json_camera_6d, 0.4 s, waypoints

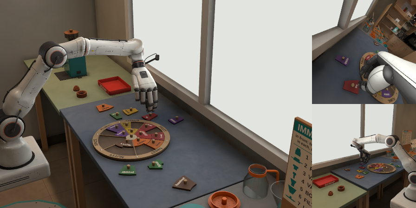R -33 12 1926, 2 90 43, 35 40 -85, 18, tips 21 47 177, 34 86 178, 9 86 178, -14 58 92, -30 55 84. Base. Camera 1696, -1 -90 -43
{"arm": {"position": [-0.033, 0.012, 1.926], "rotation": [0.936, -0.165, 0.312, 0.353, 0.397, -0.847], "gripper": 0.018, "thumb": [0.021, 0.047, 0.177], "index": [0.034, 0.086, 0.178], "middle": [0.009, 0.086, 0.178], "ring": [-0.014, 0.058, 0.092], "little": [-0.030, 0.055, 0.084]}, "base": [0.000, 0.000, 0.000]}

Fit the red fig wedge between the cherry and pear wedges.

{"arm": {"position": [-0.029, 0.015, 1.960], "rotation": [0.941, -0.163, 0.296, 0.338, 0.404, -0.850], "gripper": 0.018, "thumb": [0.021, 0.048, 0.177], "index": [0.034, 0.086, 0.178], "middle": [0.009, 0.086, 0.178], "ring": [-0.014, 0.058, 0.094], "little": [-0.030, 0.055, 0.085]}, "base": [0.000, 0.000, 0.000]}
